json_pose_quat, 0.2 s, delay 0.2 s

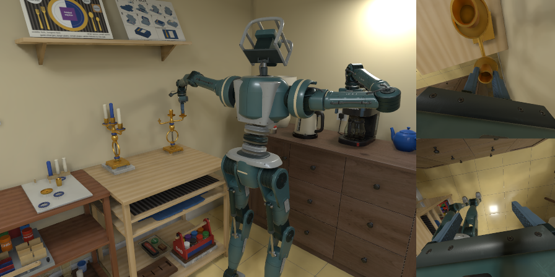R 300 -335 409, 0 0 -100, 0 -100 0, 110. L 167 806 292, 0 -1 -100, 56 83 -1, 29. Base. Camera -1181 -810 696, 68 68 -28, 70 -71 -2
{"right": {"position": [0.300, -0.335, 0.409], "rotation": [0.002, -1.000, 0.000, 0.000], "gripper": 0.110}, "left": {"position": [0.167, 0.806, 0.292], "rotation": [0.002, 0.291, 0.957, -0.004], "gripper": 0.029}, "base": [0.000, 0.000, 0.000]}

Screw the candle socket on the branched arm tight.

{"left": {"position": [0.167, 0.807, 0.292], "rotation": [0.002, 0.680, 0.733, 0.002], "gripper": 0.017}}
